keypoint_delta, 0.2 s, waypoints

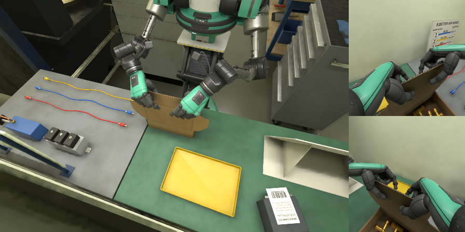R -79 534 411, 57 81 -14, -12 -9 -99, 17, tips 15 24 125, 15 68 126, 6 43 74, -10 41 66, -21 39 59. L -15 541 384, -55 81 22, 47 8 88, 21, tips 15 -21 124, 15 -71 125, 7 -44 74, -10 -41 66, -22 -39 60. Base. Camera 783, -3 84 55, 100 3 0

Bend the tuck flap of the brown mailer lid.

R508501522489502456487495472t500505500i500493500m500500499r500500499l499501499 L505500522486505460495495467t500498500i500504500m500500500r500500500l500500500 B500500500
